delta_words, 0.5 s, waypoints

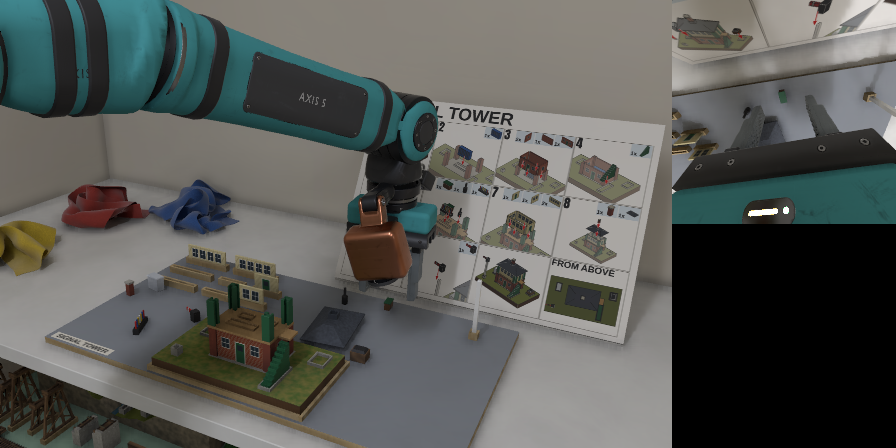R 79 403 803, 0 100 0, 93 0 -38, 58. Camera 450, 1 36 93, 100 -2 0

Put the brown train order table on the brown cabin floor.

R right 3 down 19 away 6 tipaway 0 close 40
